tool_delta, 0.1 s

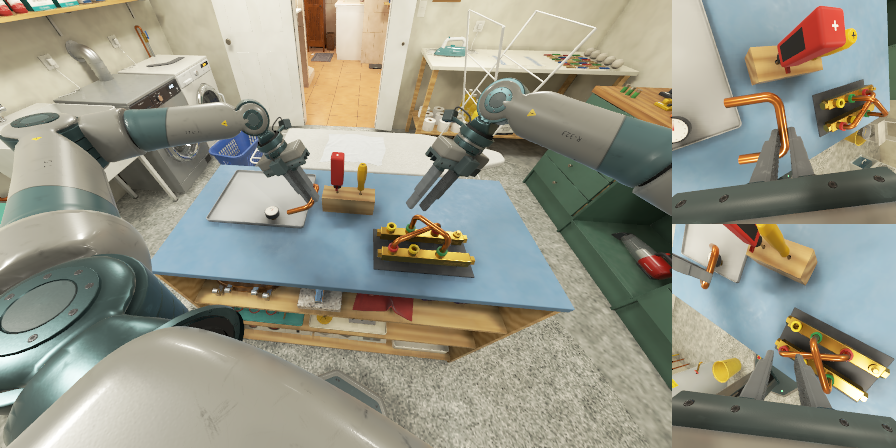R 214 409 418, -37 92 -9, 90 38 20, 36. L -73 459 495, 46 88 -8, 87 -47 -16, 16. Base. Head 28 49. Camera 619, 0 76 65, 100 0 0

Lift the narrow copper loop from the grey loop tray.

R513477495517509518500 L480583518486499501484 B500500500
